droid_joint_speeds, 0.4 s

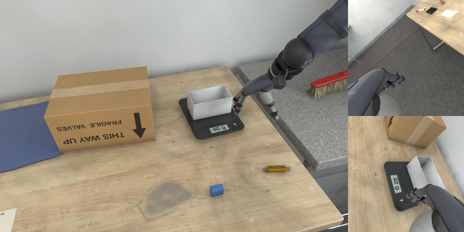R joints 27 124 -79 110 75 -18 57, 237 -638 89, -12 12 -98, 70 -70 -17, 96, tips 15 -13 123, 21 106 124, 4 106 125, -13 107 122, -28 105 102. L joints 100 8 -81 112 66 -104 99, 436 -64 281, 0 0 -100, -100 0 0, 96, tips 15 12 123, 21 -106 124, 4 -106 125, -13 -107 122, -28 -104 102. Torso joints 762. Camera 590 -92 619, -14 -75 -65, -97 23 -5

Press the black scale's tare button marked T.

[0.03, -0.04, -0.03, -0.01, -0.11, 0.00, 0.09, 0.00, 0.000, 0.000, 0.000, 0.000, 0.000, 0.000, 0.000, 0.000, 0.000, 0.000, 0.000, 0.000, 0.000, 0.000, 0.000, 0.00, 0.00, 0.00, 0.00, 0.00, 0.00, 0.00, 0.00, 0.000, 0.000, 0.000, 0.000, 0.000, 0.000, 0.000, 0.000, 0.000, 0.000, 0.000, 0.000, 0.000, 0.000, 0.000, 0.000]
